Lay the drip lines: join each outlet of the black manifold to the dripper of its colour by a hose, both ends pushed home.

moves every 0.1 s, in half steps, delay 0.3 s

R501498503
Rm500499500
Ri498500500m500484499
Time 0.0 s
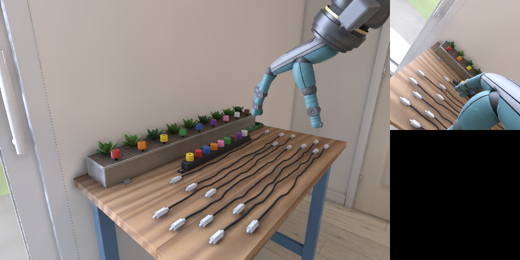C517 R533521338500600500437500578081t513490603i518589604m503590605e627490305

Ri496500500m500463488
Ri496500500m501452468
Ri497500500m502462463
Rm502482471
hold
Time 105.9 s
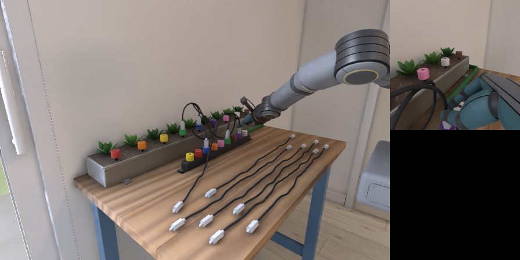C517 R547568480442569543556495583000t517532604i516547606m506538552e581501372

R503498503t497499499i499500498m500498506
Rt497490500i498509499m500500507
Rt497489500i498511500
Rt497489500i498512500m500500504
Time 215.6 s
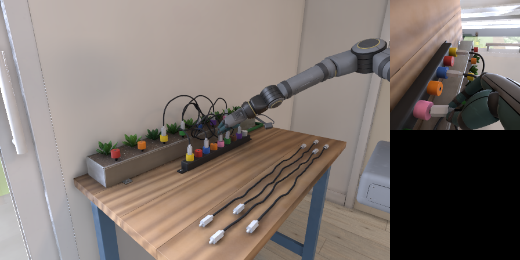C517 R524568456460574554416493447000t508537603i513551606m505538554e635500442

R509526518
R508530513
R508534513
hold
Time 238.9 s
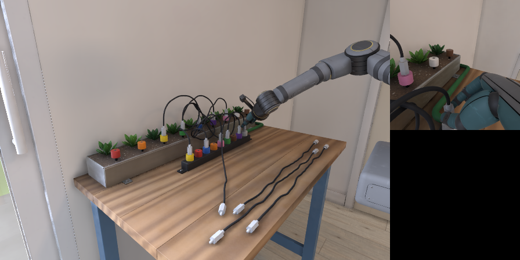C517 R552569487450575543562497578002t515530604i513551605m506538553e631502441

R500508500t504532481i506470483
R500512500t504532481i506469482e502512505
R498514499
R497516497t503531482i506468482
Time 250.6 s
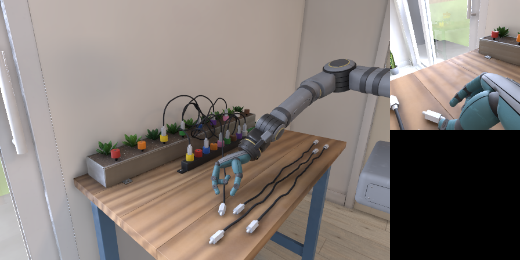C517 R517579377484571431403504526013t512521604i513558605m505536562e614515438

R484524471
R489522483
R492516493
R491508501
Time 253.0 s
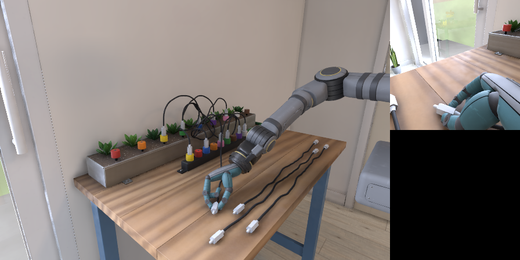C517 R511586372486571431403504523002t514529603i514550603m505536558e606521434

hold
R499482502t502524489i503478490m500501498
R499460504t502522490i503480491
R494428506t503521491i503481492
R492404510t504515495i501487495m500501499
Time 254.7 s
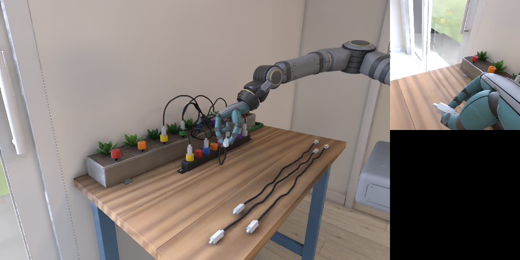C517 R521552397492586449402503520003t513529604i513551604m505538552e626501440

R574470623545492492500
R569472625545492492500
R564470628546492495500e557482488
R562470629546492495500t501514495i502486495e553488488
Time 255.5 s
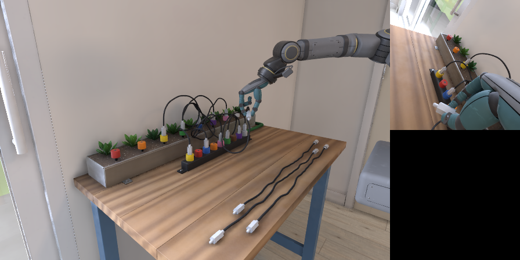C517 R545543439501600496401501512003t513529604i513551604m505538552e651493439

R569474625547492497500t501511497i501490497
R564476628547492497500
R552480632547492497500
R537486638547492497500e515514501
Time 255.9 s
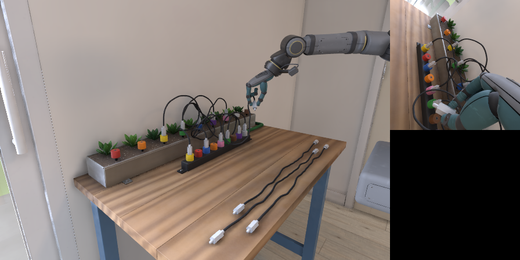C517 R554539457502599517400501508004t513529604i513551605m505538552e657493437

R517490641547492499500t502511496i502489496e494522513
R499498644545492498500t502514495i502486495e476528521
R483500642542492500500t503516494i503484494e457530527
R470504642539492498500t503518493i503482493e441536530
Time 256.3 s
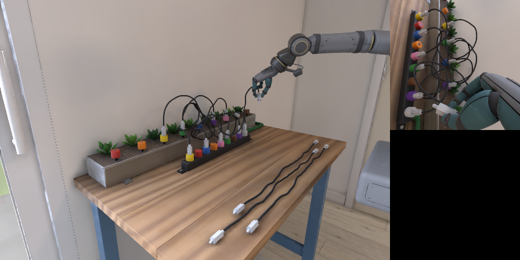C517 R563535481502590544400500504003t512529604i513551605m505538552e662494436

R462508641534494501500t503521491i503480492e428546532
R457516638527496501500t504523490i504479491e415554532
R456540622521498501500i503479490e412564529
R459566602
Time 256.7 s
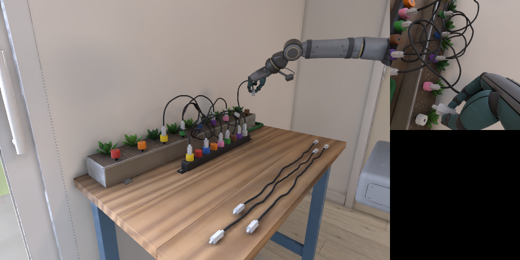C517 R561535503500578562400500499003t512529604i513550605m505538552e655499441

R466588569t509522490
R476594540
R483584518t510523490i503480491
R491568508t510520492i502483493
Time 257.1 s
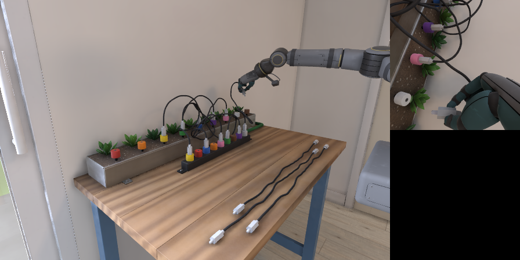C517 R555539521498572570400500498001t508530604i514549605m505538552e645507444

R495544502t510513495i501490496
Rt508511497i501493498
Rt504511496
Rt501510497i501491497
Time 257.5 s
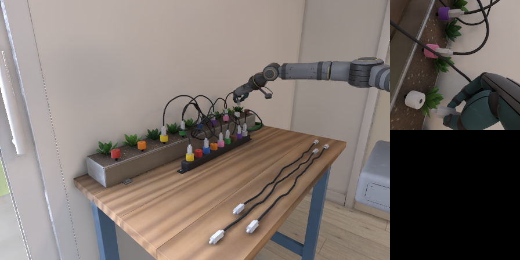C517 R552553526499571571400500498002t511529604i513550605m505538552e638515445

Rt500510497
hold
hold
R500498500503500499500
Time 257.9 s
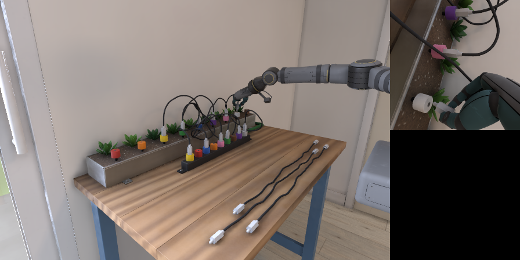C517 R552555526498571571400500498003t516529604i513551605m505538552e638515445

R500500500506500496500
R501500498511498491500
R499502497514498490500t500510496
R499502497517500489500
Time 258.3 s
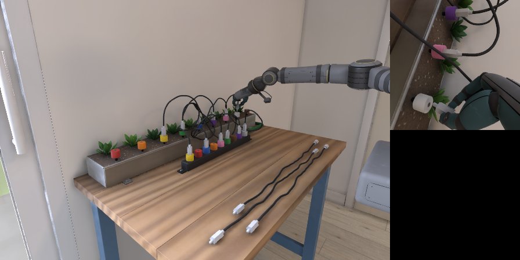C517 R552555526499571571400500498003t515529604i513551605m505538552e638515445

R499502497517500489500e498492499
R498500499514500490500
R498500499510500491500
R500500500
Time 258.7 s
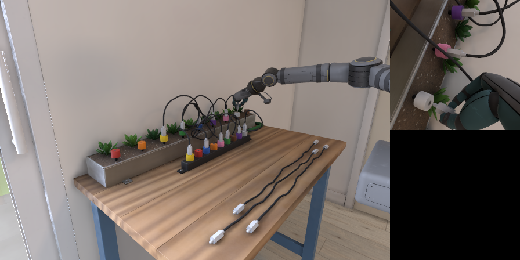C517 R552556526502565576400506497003t515529604i513551605m505538552e638513445

hold
Rt500510497
hold
hold
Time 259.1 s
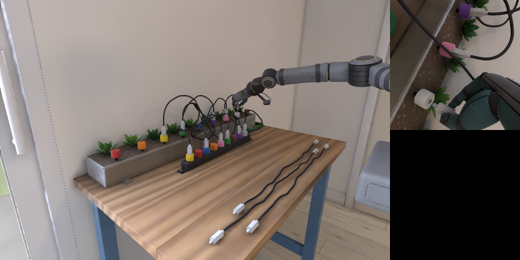C517 R552556526505561579401511498003t514529604i513551605m505538552e637512445

R498502499501500503500
R498504499502500505500
R496506499504500506500
R499506497504500506500
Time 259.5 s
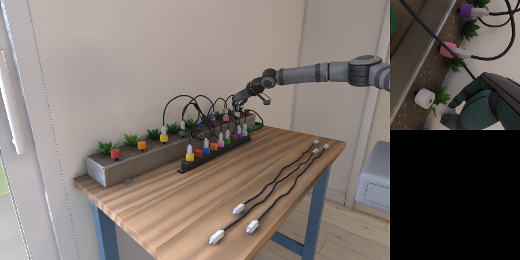C517 R552556526505561579401511498003t513529604i513551605m505538552e638512445

R499506497
R500506500
R500508500
R500508500
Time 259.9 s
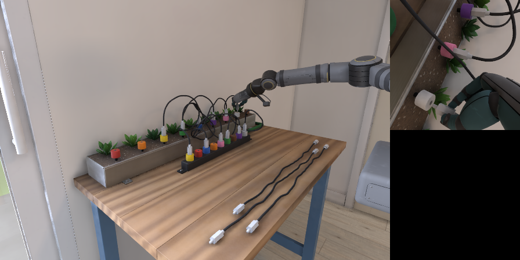C517 R551556526503559580400508498003t513529604i513551605m505538552e638513445

R500508500
R500508500
hold
Rt501511496i502489496
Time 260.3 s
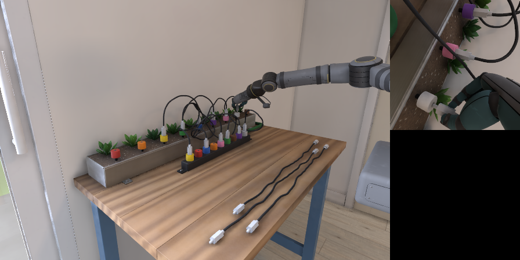C517 R551558526503559581400507498003t513529604i513551605m505538552e639513445

R502504501t502514495i502487495
Rt503516494i503484494
Rt504518493i503482493
Rt504520492i504480491
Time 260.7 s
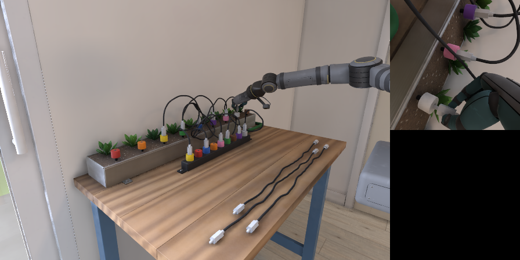C517 R551558526503559581400507498003t511529604i513550605m505538552e638513445

Rt504522491i504478490
R501500503
hold
R499500502t505521491
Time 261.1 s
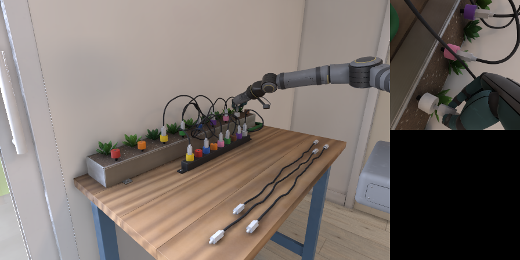C517 R551558526503559581400507498002t511530604i513550605m505538552e639513445

R499500502
R499502502
R499506502
hold
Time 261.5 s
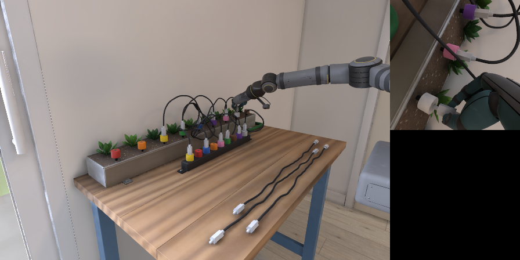C517 R551558526503559581400507498002t512530604i514550605m505538552e638513445

hold
hold
hold
hold
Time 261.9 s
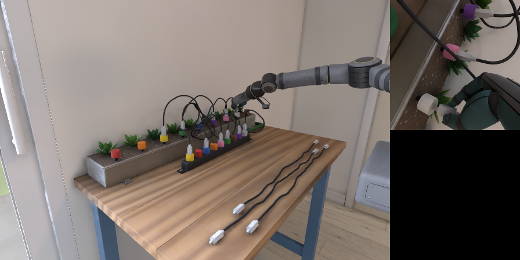C517 R550558526503559581400507498002t511530604i514550605m505538552e638514445

R502492501t507521491
R500482500
R500482500
R498486499t506519493i502481492
Rt505512496i501488496
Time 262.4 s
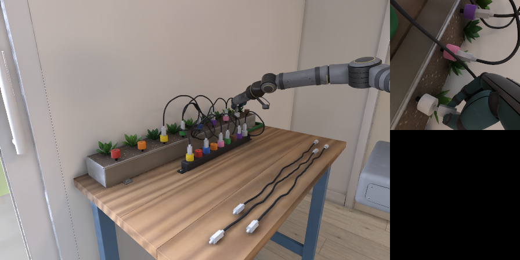C517 R550558526503559581400507498002t511530604i514550605m505538552e638513445

Rt504509497i499491497
Ri498490496
hold
Ri501491497
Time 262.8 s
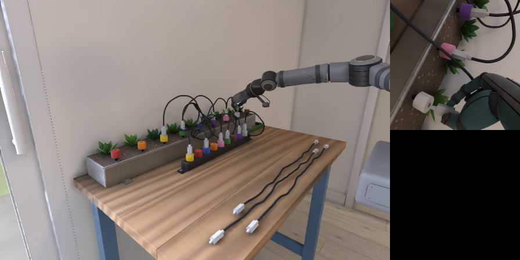C517 R550556526503559581400507498003t513529604i516550605m505538552e638512445

hold
R502498501
R504498501501500503500
R506498502
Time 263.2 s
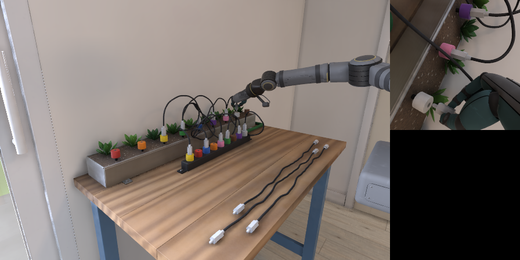C517 R550556526503559581400507498003t515529604i514550605m505538552e638512445

hold
R504500501
hold
hold
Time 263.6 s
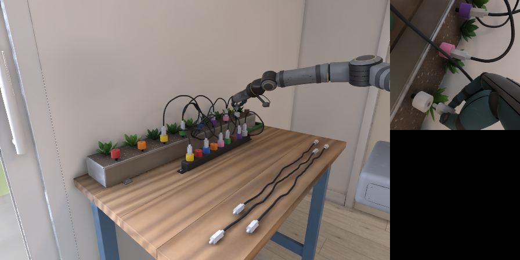C517 R551556526502559581400507498003t515529604i513550605m505538552e639512445

hold
R501502498
R501504498t500510497
R501506498
R501506498
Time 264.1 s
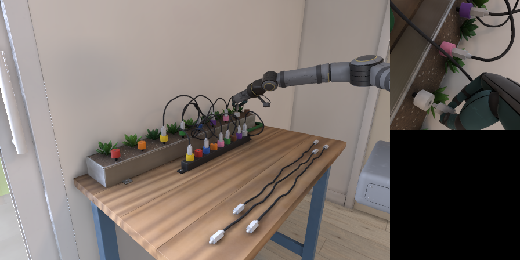C517 R551556526502559581400506498003t515529604i513550605m505538552e639512445

R500508500
R500508500
R502508501
R502508501
